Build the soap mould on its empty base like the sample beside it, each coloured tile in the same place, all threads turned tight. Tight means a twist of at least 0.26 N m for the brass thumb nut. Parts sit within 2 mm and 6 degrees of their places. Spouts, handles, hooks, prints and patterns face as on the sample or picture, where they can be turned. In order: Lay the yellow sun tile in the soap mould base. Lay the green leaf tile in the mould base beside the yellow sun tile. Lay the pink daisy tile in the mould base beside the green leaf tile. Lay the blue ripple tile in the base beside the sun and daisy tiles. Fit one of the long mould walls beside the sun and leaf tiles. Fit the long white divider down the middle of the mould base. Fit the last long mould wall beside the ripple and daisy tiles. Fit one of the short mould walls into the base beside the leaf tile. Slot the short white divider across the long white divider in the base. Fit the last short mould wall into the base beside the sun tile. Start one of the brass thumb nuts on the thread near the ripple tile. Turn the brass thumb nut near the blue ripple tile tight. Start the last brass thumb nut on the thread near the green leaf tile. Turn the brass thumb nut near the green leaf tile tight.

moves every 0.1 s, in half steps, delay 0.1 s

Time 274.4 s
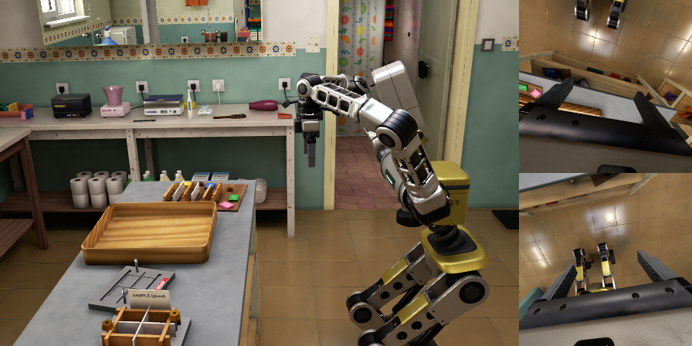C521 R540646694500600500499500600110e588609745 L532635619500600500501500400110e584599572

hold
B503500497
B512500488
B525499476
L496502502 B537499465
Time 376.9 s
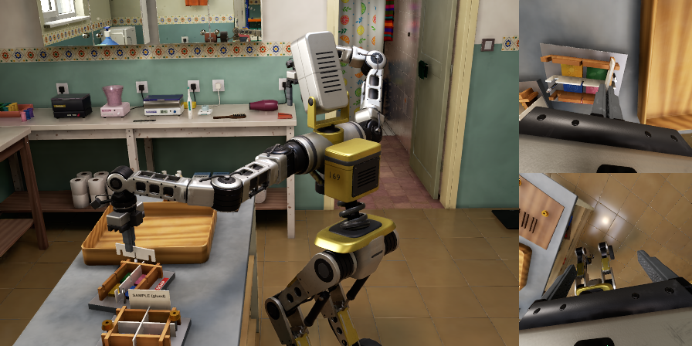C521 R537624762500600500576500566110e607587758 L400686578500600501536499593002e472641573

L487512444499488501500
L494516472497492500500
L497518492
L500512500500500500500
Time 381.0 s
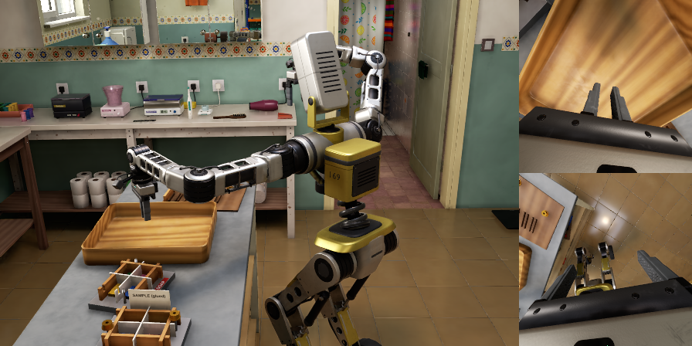C521 R537624762500600500576500566110e607587758 L400689642500600500450500587020e452641590

Re500500500 L503500607500466500500e458498568
L503500607500466500500
L501498609501464501500
L504502609501464501500
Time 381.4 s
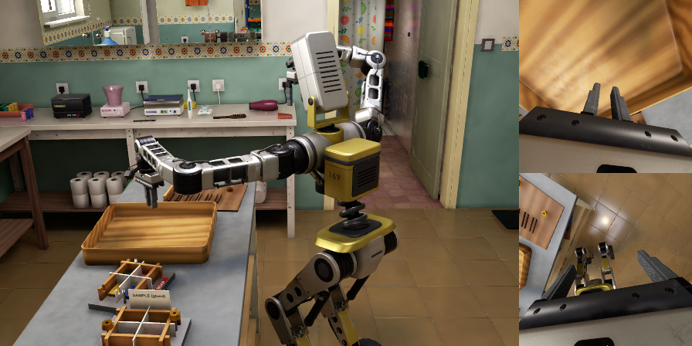C521 R537624762500600500576500566110e607587758 L401689666500600499430501572020e442641605

L503502607500466500500
L503500607501466499500
L501500609501466501500
L501500609501466501500
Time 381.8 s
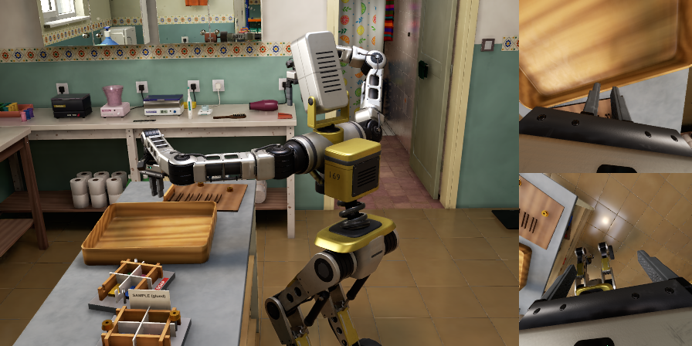C521 R537624762500600500576500566110e607587758 L402689689501600500414501551020e436642624

L504500609500466500500
L504500609500466500500
L503502605501466501500
L501506600501468501500
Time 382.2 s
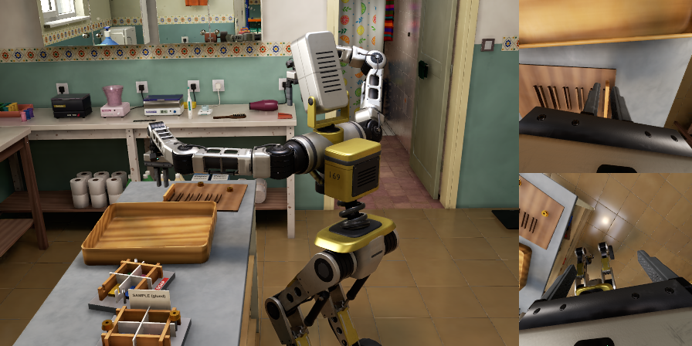C521 R537624762500600500576500566110e607587758 L402689713501600500404501527020e436641647

L502518579501476501500
L501532542500488500500
L497532511
L499516501
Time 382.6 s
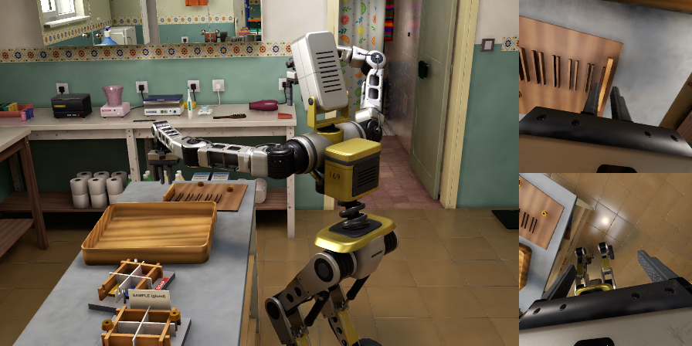C521 R537624762500600500576500566110e607587758 L403694727501600500401501513020e441642666

L500504500501500501500
hold
hold
L499512501
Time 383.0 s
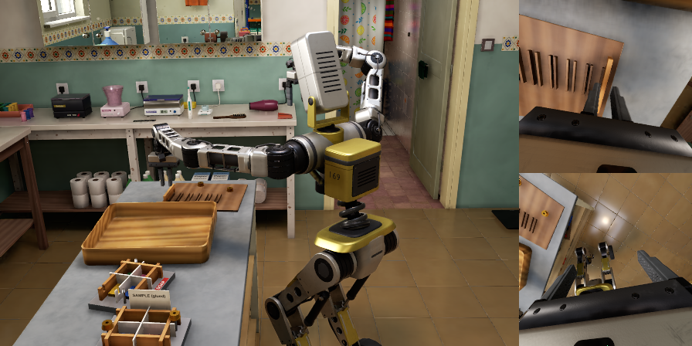C521 R537624762500600500576500566110e607587758 L403695727500600500401500512020e441643666

L500526503
L500534503
L499534501
L500530500
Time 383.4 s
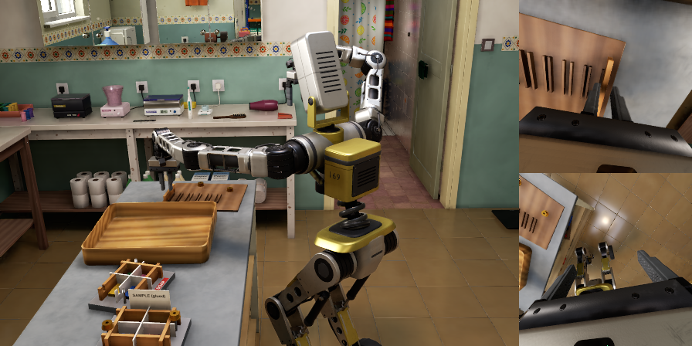C521 R537624762500600500576500566110e607587758 L402700727500600500401500512020e441645666

L500524500
L500514500
hold
hold
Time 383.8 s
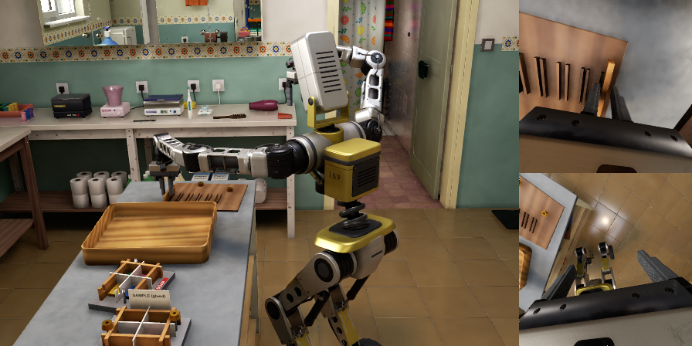C521 R537624762500600500576500566110e607587758 L402705727500600500401500513020e442648667

L500500500500500500486
hold
hold
hold
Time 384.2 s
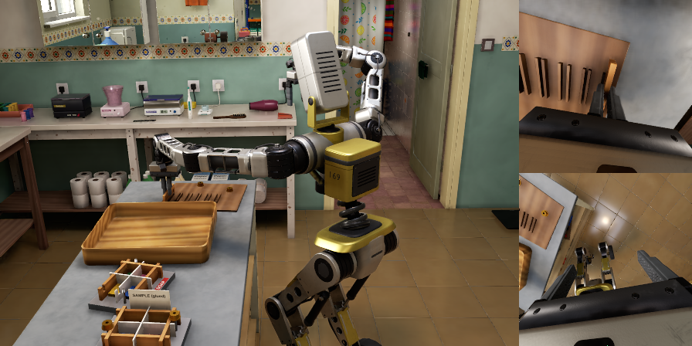C521 R537624762500600500576500566110e607587758 L402705727500600500401500513008e442648667

L500498500
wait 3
L500478500
L500454497500502500500
L498430482500506500500
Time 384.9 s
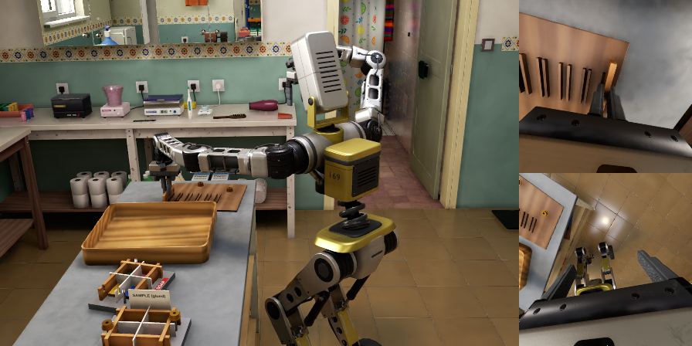C521 R537624762500600500576500566110e607587758 L402703727500600500401500513008e441647667

L499420460500510500500
L497436431500518500500
L495462410500526500500
L494484395499530499500
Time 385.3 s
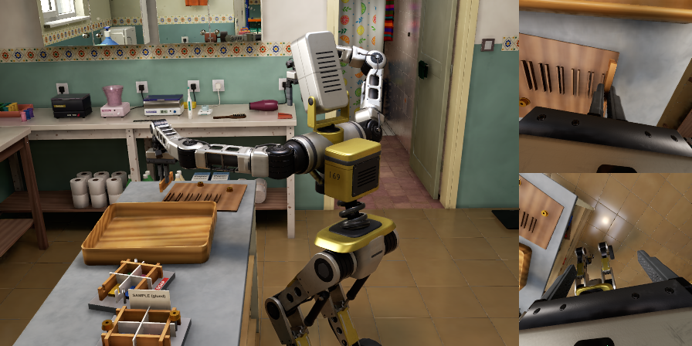C521 R537624762500600500576500566110e607587758 L402688719500600500402500521008e438641656

L494494393499530499500e490496394
L496500391500530500500e497494395
L494500393500532500500e506500398
L494502393499532499500
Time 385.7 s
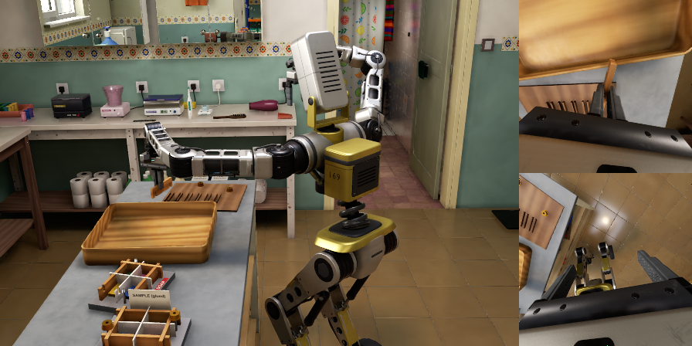C521 R537624762500600500576500566110e607587758 L401686693499600500411499545008e436640627

L494500393499530499500
L496500391500530500500
L493500391500530500500
L493500391499530499500
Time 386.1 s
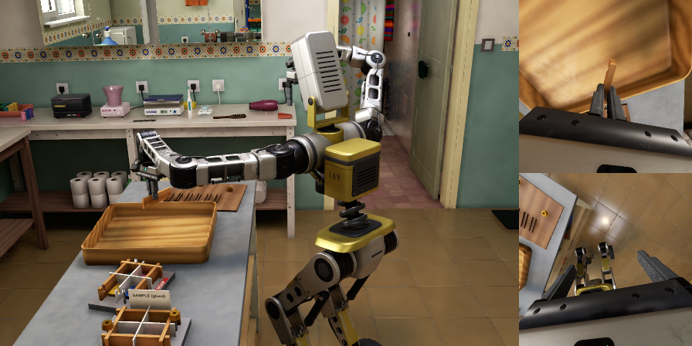C521 R537624762500600500576500566110e607587758 L400686672500600500422499562008e439641612

L494500393499530499500
L494500393500532500500
L494500393500532500500
L494500393500530500500
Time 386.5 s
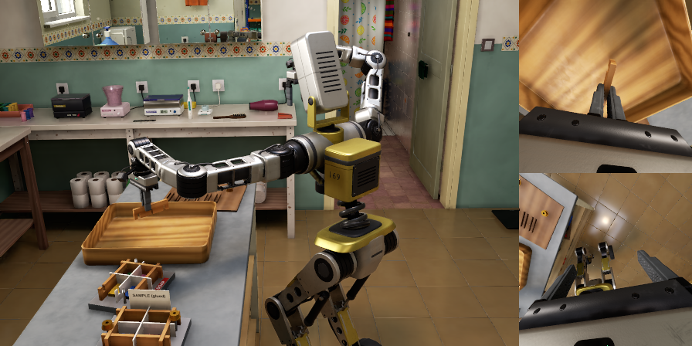C521 R537624762500600500576500566110e607587758 L398686646500600500441500580008e449641593

L494500393500530500500
L494498393500532500500
L494498393499532499500
L494500393499530499500e533504465
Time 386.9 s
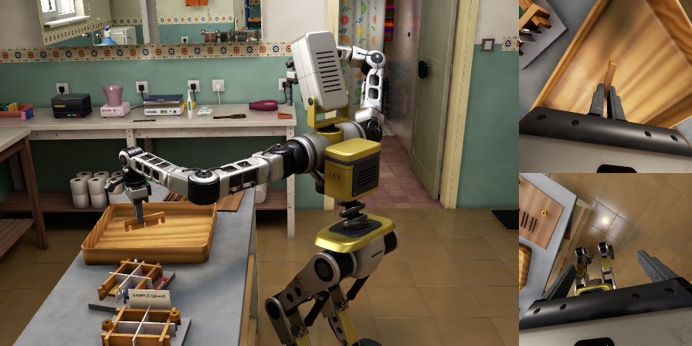C521 R537624762500600500576500566110e607587758 L397686625500600501458499591008e456641585

L494500393500530500500e532506469
L494500393500532500500e529506475
L494500393499532501500
L494500393499532501500
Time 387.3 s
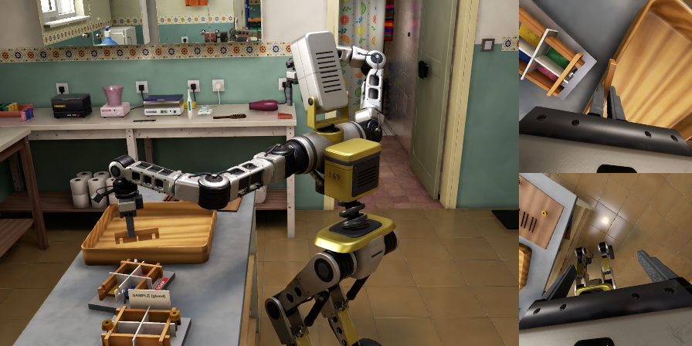C521 R537624762500600500576500566110e607587758 L396686602500600501480499598008e463642578

L494500393500532500500
L494500393500532500500
L494500393499530501500
L494500393499530501500
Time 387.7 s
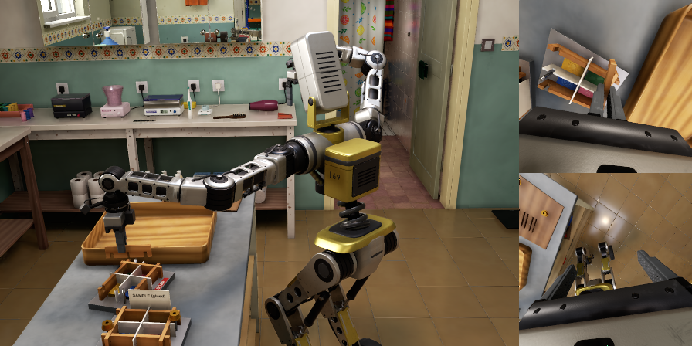C521 R537624762500600500576500566110e607587758 L395686578500600501503499600008e466641576

L493500397497530500500
L494506417497526500500
L496512441500520500500
L496516469
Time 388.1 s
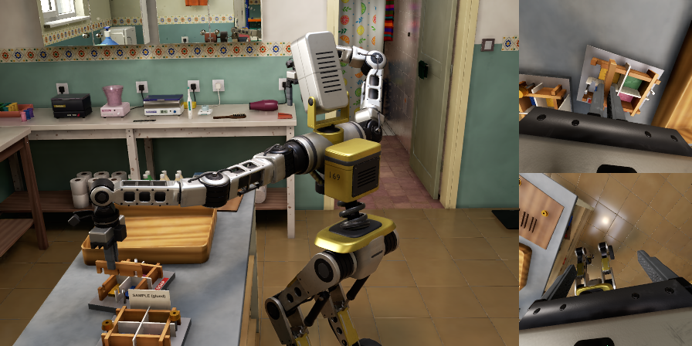C521 R537624762500600500576500566110e607587758 L394687557500600500524500597008e462640580

L498518490
hold
L500504500
hold
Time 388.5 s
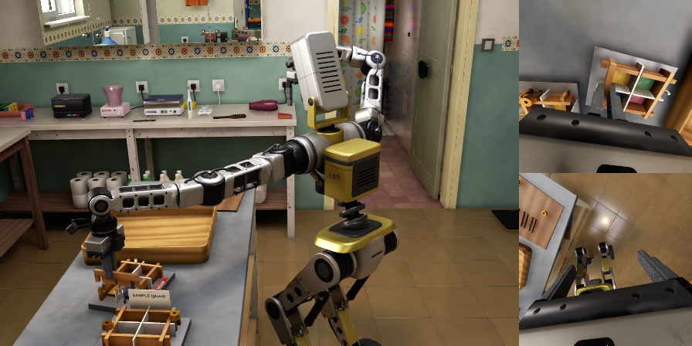C521 R537624762500600500576500566110e607587758 L394690553500600501528499596008e459641582

hold
L500508500
L500518500500502500500
L499524499
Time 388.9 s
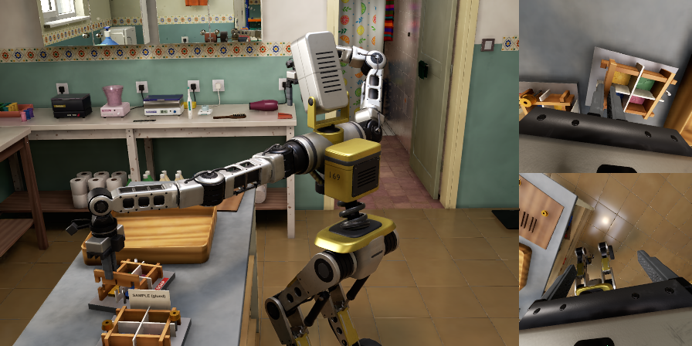C521 R537624762500600500576500566110e607587758 L394691553500600500528500596008e459641582

L500524500
L500526500
L500530500
L500532500
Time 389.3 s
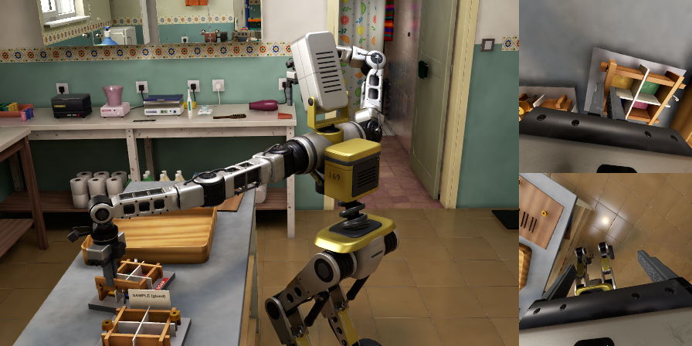C521 R537624762500600500576500566110e607587758 L394696552500600501529499596008e459642582

L500528500
L500516500
hold
hold
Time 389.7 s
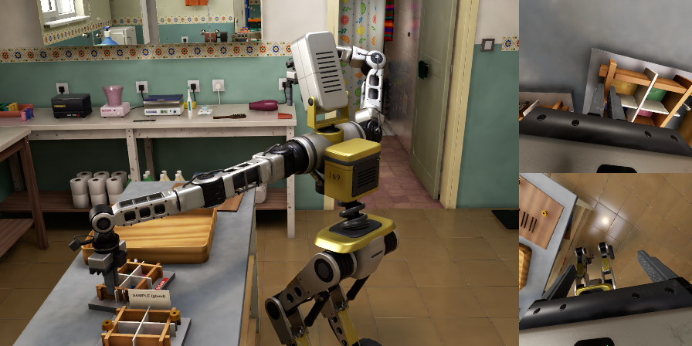C521 R537624762500600500576500566110e607587758 L394702552500600501529499596008e459643582

L500502500500500500506
hold
L500496500
L500478500
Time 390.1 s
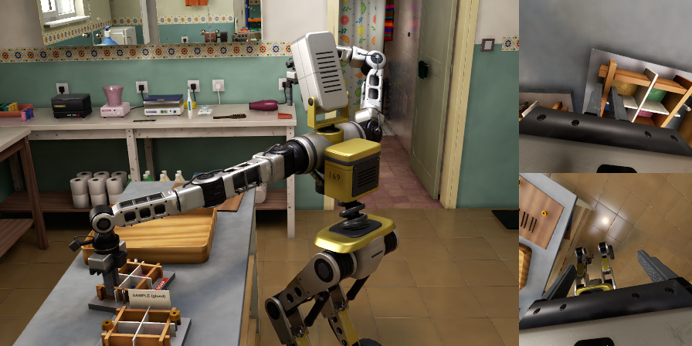C521 R537624762500600500576500566110e607587758 L394702553500600501529499596014e459643582

L501458501499500499523e508496491
L506438517e519496483
L512428536500498500500
L521448559500496500500
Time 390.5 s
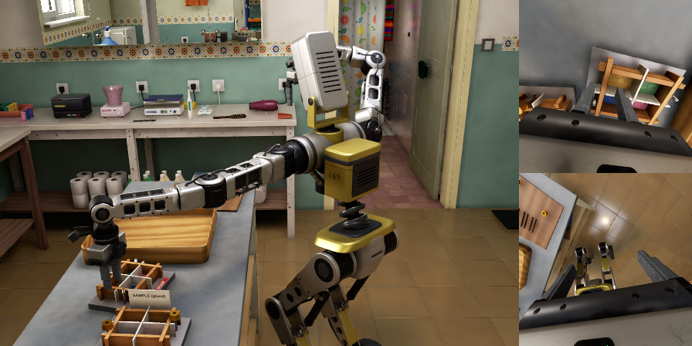C521 R537624762500600500576500566110e607587758 L394694554500600500529500596037e461642580

L529478580500496500500
L534498595500496500500
L537502601501496499500e536508476
L538502602501496499500e526510484
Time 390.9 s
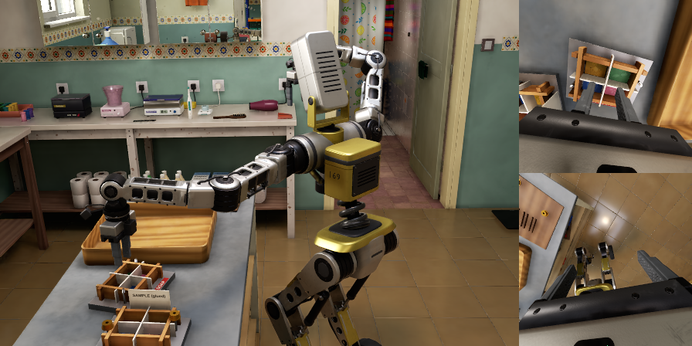C521 R537624762500600500576500566110e607587758 L399687570499600499526501597037e471641573

L538502602501494499500e518506490
L538502605e510504498
L537502604503496497500e503504500
L537502604503496497500e494502503
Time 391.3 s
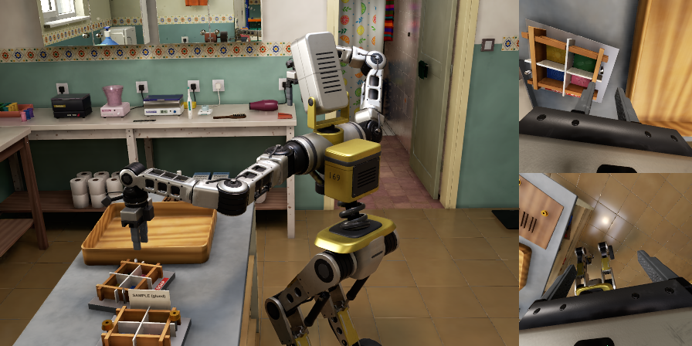C521 R537624762500600500575500566110e607587758 L407687592499600499523501597037e476643571

L537502604501494499500e489502506
L537502604e479500510
L537502601501496499500e474500516
L537500601501496499500e467500521
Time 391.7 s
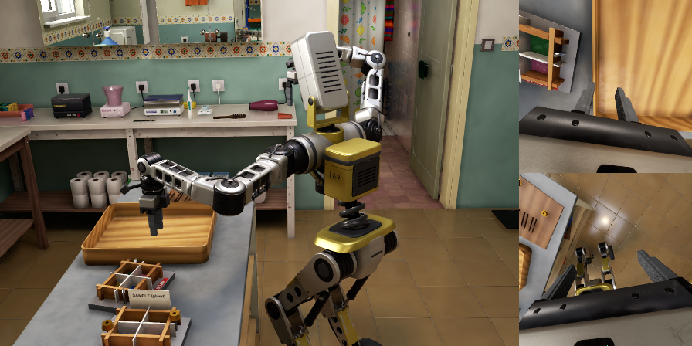C521 R537624762500600500576500565110e607587758 L415687614500600499519501598037e473643572

L537500601501494499500
L537500601
L535500600500496500500
L535500600501496501500
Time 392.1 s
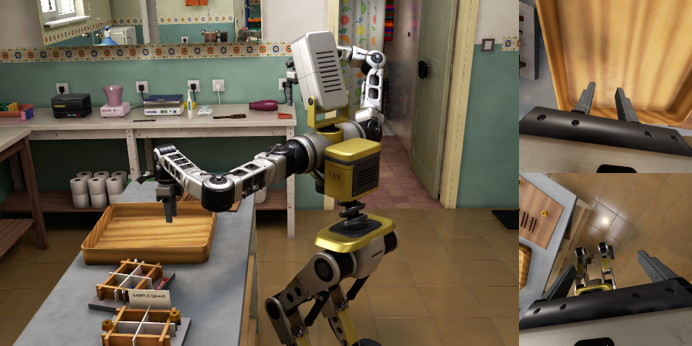C521 R537624762500600500576500566110e607587758 L423687636500600500516500599037e464642578

L535500600503494500500
L537500601501494499500
L537500601
L535500600500496500500
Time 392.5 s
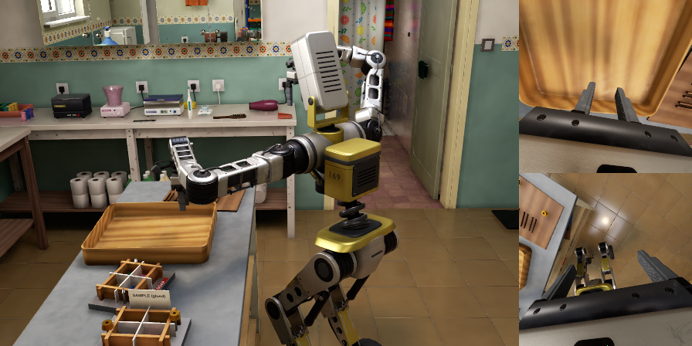C521 R537624762500600500576500566110e607587758 L431687658500600500512500599037e452641589

L535500600500494500500
Re501500499 L535500600500494500500e456492590
L535500600501496499500
L535500600503496500500
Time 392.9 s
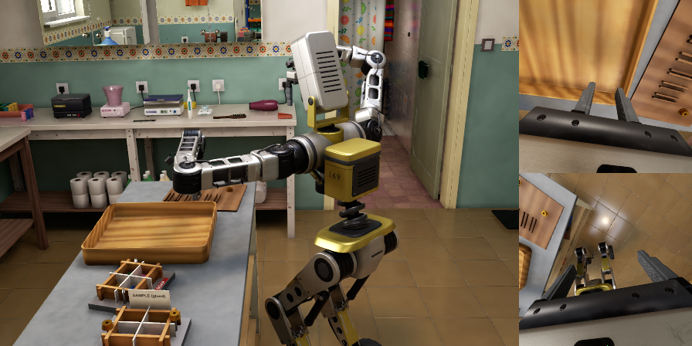C521 R537624762500600500576500566110e607587758 L440687682500600499509501600037e439640613

L537500601501496501500
L537500601500496500500
L535500600501496499500
L535500600501494499500
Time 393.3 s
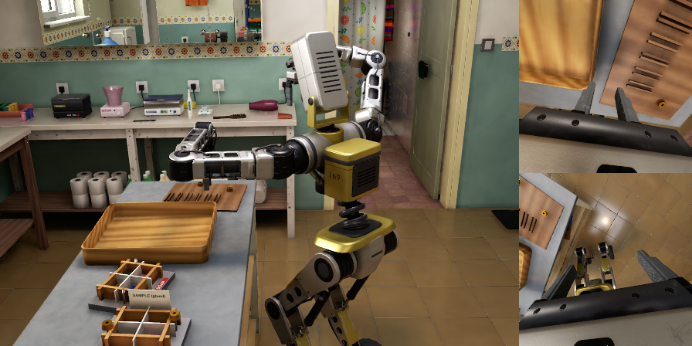C521 R537624762500600500576500566110e607587758 L447687701500600499506501600037e435640631

L535500600
L537500601501496501500
L535500600501496501500e524490597
L535504600501496501500
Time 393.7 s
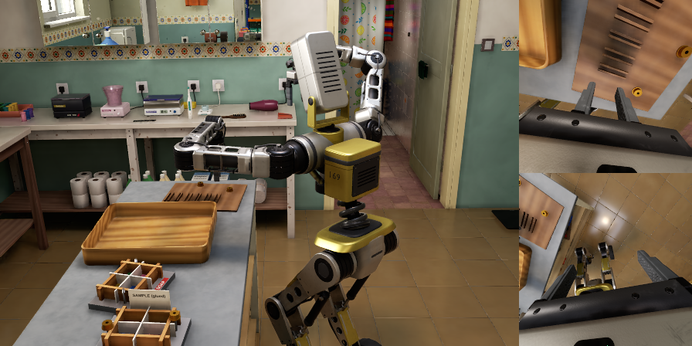C521 R537624762500600500576500566110e607587758 L454687723500600500502500600037e437639654

L535508597501496501500
L527532576500496500500
L515558548
L506564522
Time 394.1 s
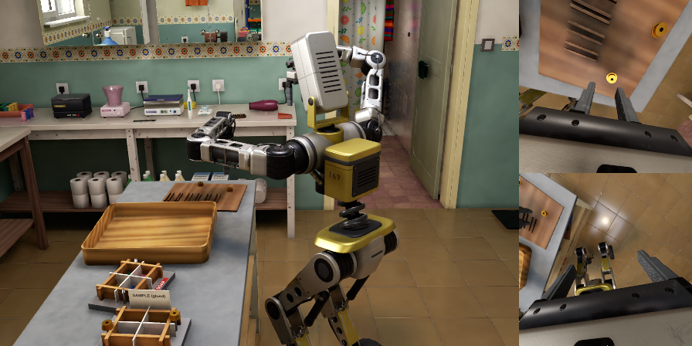C521 R537624762500600500576500566110e607587758 L462690743500600499499501600037e445639673

L502550507
L500528500
L499512499
hold
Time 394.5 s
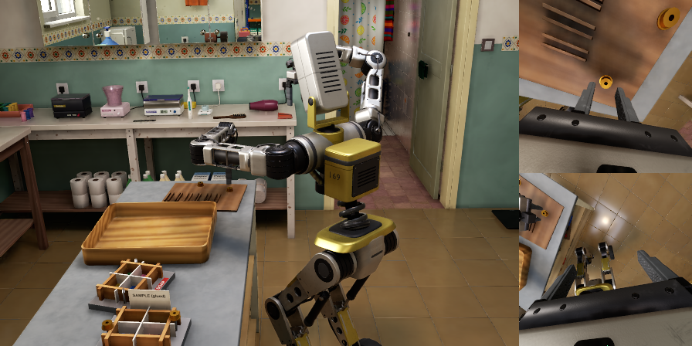C521 R537624762500600500576500566110e607587758 L463701746500600499499501600037e446645676

hold
L500502500500494500500
L499506501500486500500
L500510503500480500500
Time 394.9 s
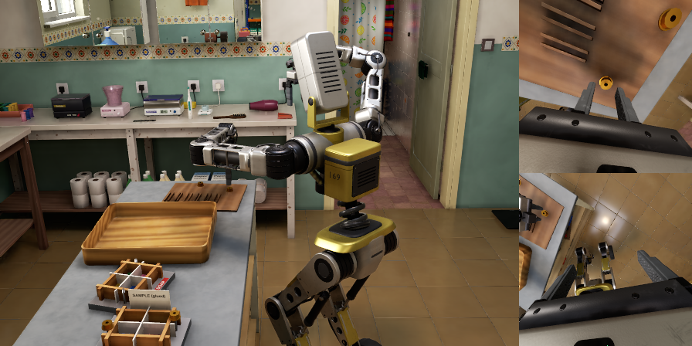C521 R537624762500600500576500566110e607587758 L463701746500600500497500600037e446645676

L500514503500474500500
L501516501500474500500
L500518500500476500500
L500524500501484501500
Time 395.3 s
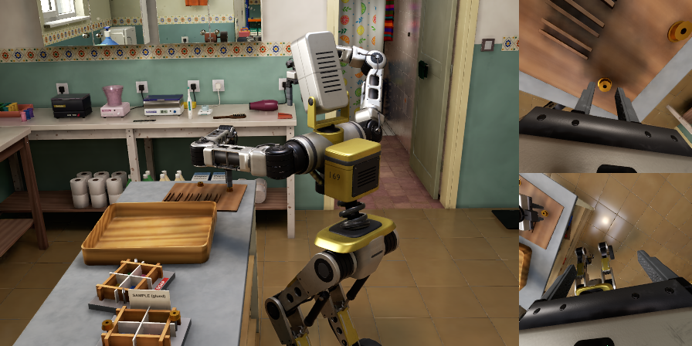C521 R537624762500600500576500566110e607587758 L463704746500600500480500598037e446646676

L499526501
L500516500500500500500
L500506500
hold
